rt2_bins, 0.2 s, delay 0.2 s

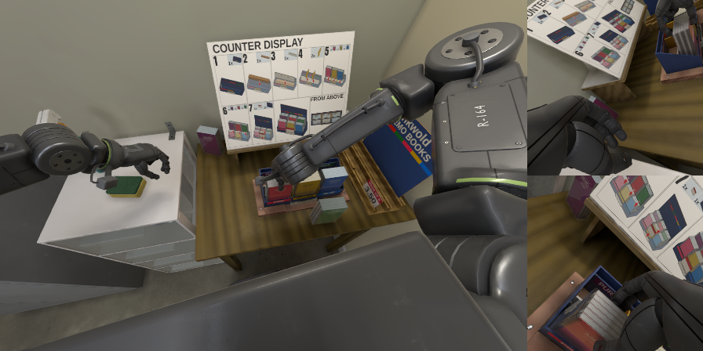R 395 -141 102, -14 -2 -99, 99 -10 -13, 34, tips 13 14 104, 20 60 105, 5 60 105, -9 35 47, -18 35 43. L 462 180 179, 0 0 -100, -64 77 0, 13, tips 13 -27 105, 20 -52 106, 5 -52 105, -8 -34 55, -18 -32 50. Base. Head -15 57. Camera 122 -18 592, 53 -14 -84, -26 -97 0

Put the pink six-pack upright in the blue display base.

0 128 128 127 128 128 128 195 128 125 129 129 129 128 128 129 128 128 128 128 128 128 128 128 128 128 128 128 128 214 128 128 128 128 128 128 128 128 128 128 128 128 128 128 128 128 128 128 128 128
